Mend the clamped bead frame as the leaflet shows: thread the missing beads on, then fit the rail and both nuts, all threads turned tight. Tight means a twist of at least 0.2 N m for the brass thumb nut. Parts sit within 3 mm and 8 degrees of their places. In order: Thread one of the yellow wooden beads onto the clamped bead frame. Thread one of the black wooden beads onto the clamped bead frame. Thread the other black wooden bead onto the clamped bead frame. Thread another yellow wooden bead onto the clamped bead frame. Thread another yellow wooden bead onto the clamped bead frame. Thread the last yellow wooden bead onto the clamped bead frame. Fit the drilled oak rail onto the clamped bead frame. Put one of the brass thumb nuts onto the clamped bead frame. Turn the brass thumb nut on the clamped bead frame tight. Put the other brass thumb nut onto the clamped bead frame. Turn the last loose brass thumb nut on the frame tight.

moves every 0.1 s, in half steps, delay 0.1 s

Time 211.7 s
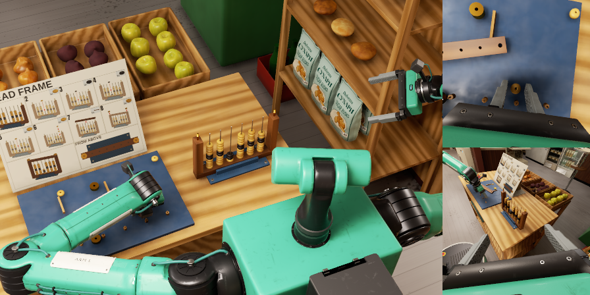C549 R602812560416550522510475596110e679865516 L447895527485593534592500539034e394830440

hold
hold
L501498498500500500497
hold
L499498498500500500497
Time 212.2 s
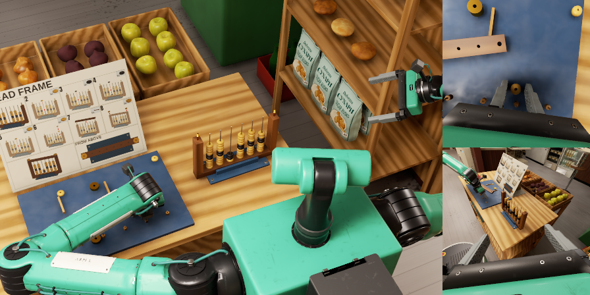C549 R602812560416550522510475596110e679865516 L448896527485593534592500538031e394830440

hold
L500498500500500500497
hold
L501500498500500500497
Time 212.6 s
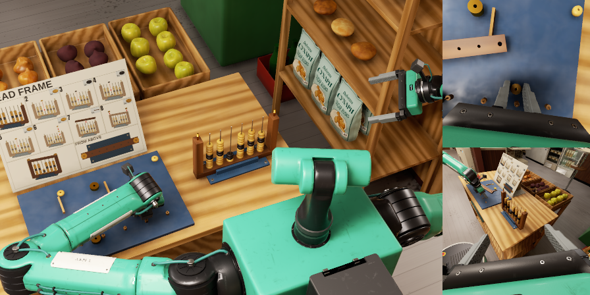C549 R602812560416550522510475596110e679865516 L447896527485593534592500538026e394830440

hold
L499498498500500500497
hold
L501498498502500501497
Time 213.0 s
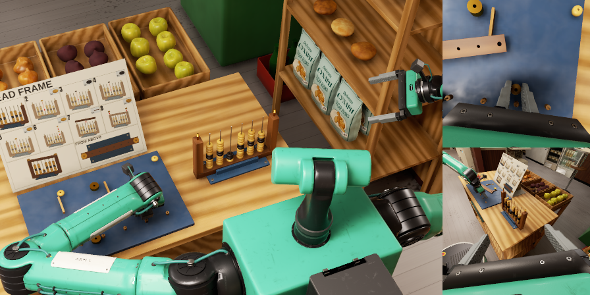C549 R602812560416550522510475596110e679865516 L447896527485593534592500538021e394830440

hold
hold
hold
L499484498
